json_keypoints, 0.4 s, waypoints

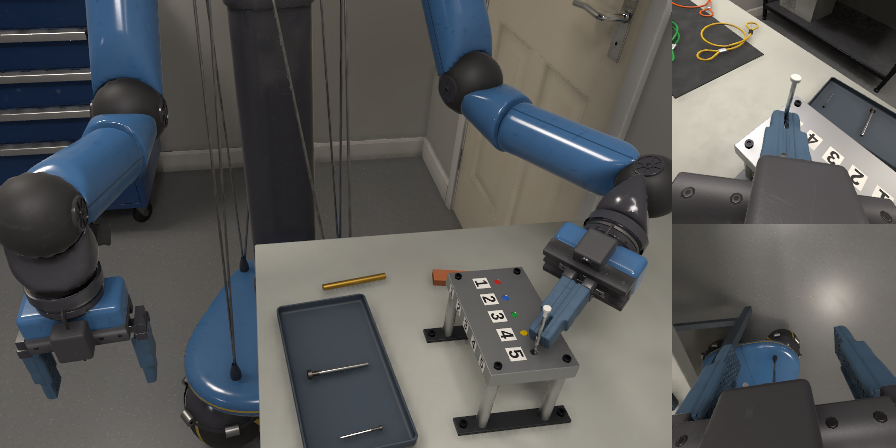R 571 -283 78, 0 0 -100, 0 -100 0, 94. L 660 196 137, 48 -77 -42, -85 -53 0, 2. Camera 1004 -116 595, -77 18 -61, 21 98 1
{"right": {"points": [571.1, -283.4, 197.6, 571.0, -226.4, 77.6, 571.0, -340.4, 77.6]}, "left": {"points": [602.0, 287.8, 187.5, 650.4, 189.7, 136.9, 669.4, 201.7, 136.9]}}

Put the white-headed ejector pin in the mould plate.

{"right": {"points": [571.3, -283.1, 197.4, 571.3, -226.1, 77.4, 571.3, -340.1, 77.5]}, "left": {"points": [599.2, 292.7, 177.2, 650.1, 192.7, 133.4, 667.4, 203.6, 133.4]}}
